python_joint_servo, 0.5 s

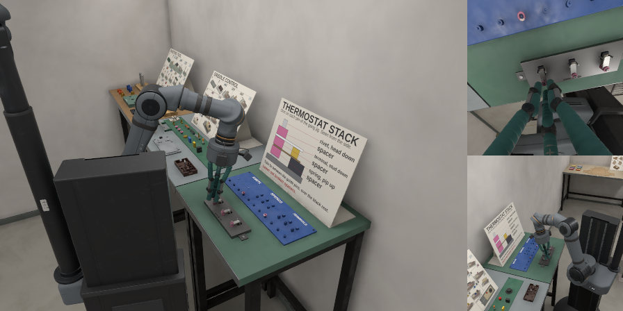R joints -10 108 17 93 -37 101 96, 149 -247 48, -7 24 -97, -69 -72 -12, 13. Torso joints 585. Base. Camera -784 -145 713, 86 -16 -48, -19 -98 -1
arm.servo_j([-0.181, 1.879, 0.291, 1.616, -0.647, 1.762, 1.671])
arm.gripper.move(0.013)
torso.move(0.585)
base.move(0.000, 0.000, 0.000)

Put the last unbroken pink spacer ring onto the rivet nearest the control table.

arm.servo_j([-0.262, 1.999, 0.210, 1.716, -0.527, 1.589, 1.699])
arm.gripper.move(0.000)
base.move(0.000, 0.000, -0.001)
